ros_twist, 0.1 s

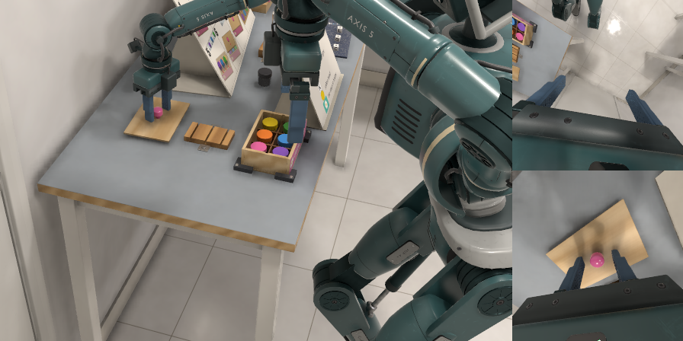R 585 -344 31, 1 0 -100, -60 -80 -1, 50. L 352 223 440, 0 0 -100, 0 100 0, 110. Base. Camera 470 1058 1024, -7 -77 -64, -100 4 5

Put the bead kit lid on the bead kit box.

right_twist: {linear: {x: 0.000, y: 0.000, z: 0.000}, angular: {x: 0.00, y: 0.00, z: 0.00}}
right_gripper: {position: 0.050}
left_twist: {linear: {x: 0.000, y: 0.000, z: 0.000}, angular: {x: 0.00, y: 0.00, z: 0.00}}
left_gripper: {position: 0.110}
cmd_vel: {linear: {x: 0.000, y: 0.000}, angular: {z: 0.00}}
